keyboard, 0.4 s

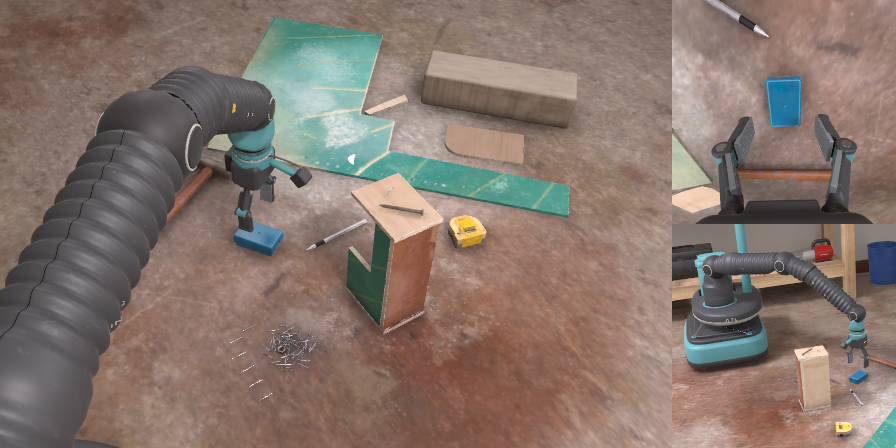R -115 896 902, 0 100 1, -39 1 -92, 70. Camera 982, 2 72 70, 100 -3 0

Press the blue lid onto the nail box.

> r62
